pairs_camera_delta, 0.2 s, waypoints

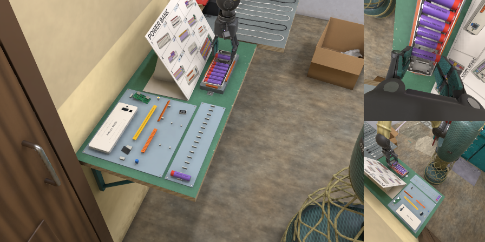R 173 -285 1404, 3 67 74, -93 -25 26, 64. Camera 926, -3 -67 -74

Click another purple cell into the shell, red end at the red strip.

position x=+0 y=+8 z=+9 rotation rx=-0.5 ry=+0.2 rz=+0.5 grip=-10
